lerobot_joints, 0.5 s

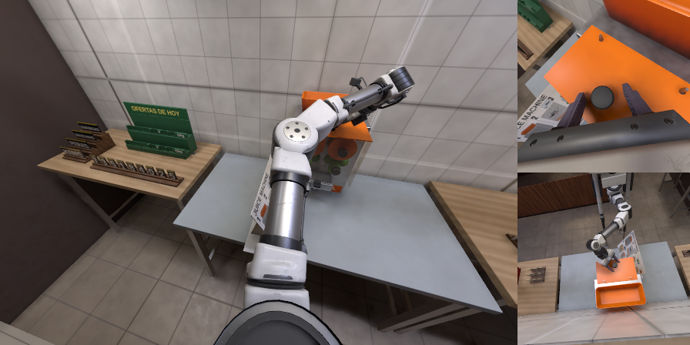R joints -10 110 91 57 -68 -103 90, 929 -105 421, 40 49 -78, 77 -64 -1, 66. Torso joints 678. Base. Camera 252 21 718, 74 19 -65, 24 -97 0
{"j1.pos": -10.5, "j2.pos": 110.2, "j3.pos": 91.0, "j4.pos": 57.3, "j5.pos": -67.9, "j6.pos": -103.2, "j7.pos": 90.2, "grip.pos": 60, "t1.pos": 677.5, "forward.pos": 0.0, "left.pos": 0.0, "turn_left.pos": 0.0}

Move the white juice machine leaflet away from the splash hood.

{"j1.pos": -9.2, "j2.pos": 111.6, "j3.pos": 90.0, "j4.pos": 57.0, "j5.pos": -68.3, "j6.pos": -105.3, "j7.pos": 90.1, "grip.pos": 60, "t1.pos": 677.6, "forward.pos": 0.1, "left.pos": 0.1, "turn_left.pos": 0.0}
